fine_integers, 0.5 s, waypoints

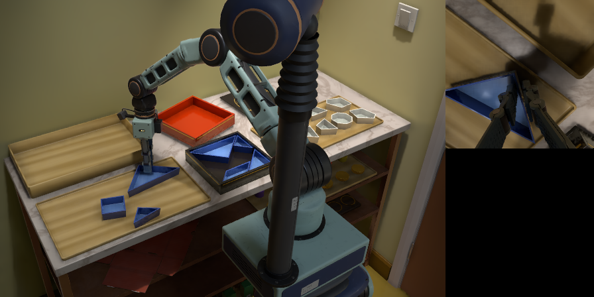R 592 133 854, -7 6 -100, 78 -62 -9, 13. Base. Camera -622 629 1830, 69 -44 -58, -54 -84 1
59201,13344,85446,-27538,-13361,580,1297,0,0,0

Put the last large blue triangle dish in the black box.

59169,13327,85299,-27545,-13364,557,112,-7,-14,0
